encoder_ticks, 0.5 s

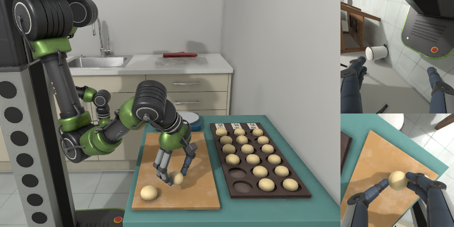R joints 40 8 122 41 -110 128, 429 -428 920, 0 0 -100, -84 -54 0, 35, tips 0 -26 145, 12 26 147, -12 26 147. L joints -4 -52 126 0 -74 -71, 147 128 713, 16 -63 -76, -19 74 -65, 126, tips 0 75 145, 12 -74 147, -12 -74 147. Torso joints 577. Base. Camera 383 -1051 1351, 5 93 -38, 100 -6 -2
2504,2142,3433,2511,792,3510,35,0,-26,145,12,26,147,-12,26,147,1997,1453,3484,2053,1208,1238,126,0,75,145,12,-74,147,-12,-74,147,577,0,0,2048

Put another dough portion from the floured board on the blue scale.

2303,2096,3526,2462,819,3627,18,0,-19,144,12,20,146,-12,21,145,1996,1453,3484,2053,1208,1239,126,0,75,145,12,-74,147,-12,-74,147,577,0,0,2048
